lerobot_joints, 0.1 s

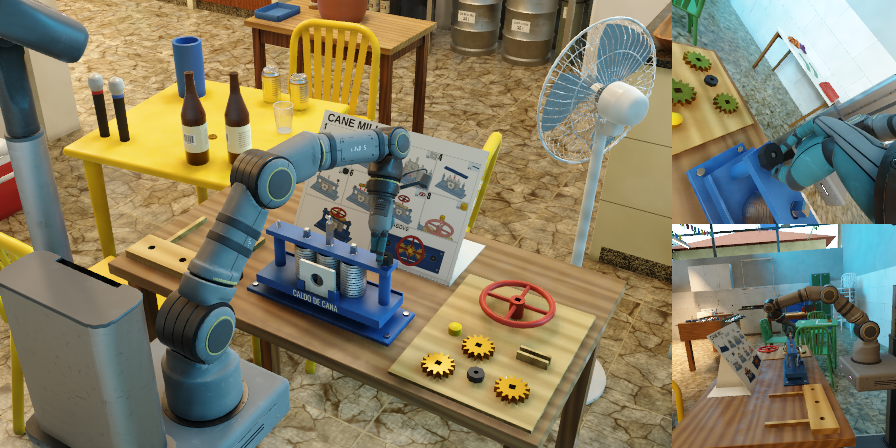R joints 3 36 -13 68 -12 109 147, 439 -129 153, -1 1 -100, -95 -30 1, 6, tips 8 28 103, 14 55 105, 5 38 52. Torso joints 475. Base. Camera -652 -720 985, 72 46 -52, 53 -85 0
{"j1.pos": 2.5, "j2.pos": 36.0, "j3.pos": -12.9, "j4.pos": 68.4, "j5.pos": -11.5, "j6.pos": 108.7, "j7.pos": 146.6, "grip.pos": 8, "thumb_x.pos": 8.3, "thumb_y.pos": 27.9, "thumb_z.pos": 102.7, "index_x.pos": 14.2, "index_y.pos": 55.4, "index_z.pos": 104.9, "middle_x.pos": 5.1, "middle_y.pos": 37.8, "middle_z.pos": 52.4, "t1.pos": 475.0, "forward.pos": 0.0, "left.pos": 0.0, "turn_left.pos": 0.0}

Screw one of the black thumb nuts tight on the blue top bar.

{"j1.pos": 0.5, "j2.pos": 30.2, "j3.pos": -11.4, "j4.pos": 76.5, "j5.pos": -21.3, "j6.pos": 99.0, "j7.pos": 133.0, "grip.pos": 12, "thumb_x.pos": 4.3, "thumb_y.pos": 23.8, "thumb_z.pos": 102.7, "index_x.pos": 13.0, "index_y.pos": 55.8, "index_z.pos": 104.4, "middle_x.pos": 5.1, "middle_y.pos": 37.9, "middle_z.pos": 52.5, "t1.pos": 475.1, "forward.pos": 0.1, "left.pos": -0.2, "turn_left.pos": 0.0}
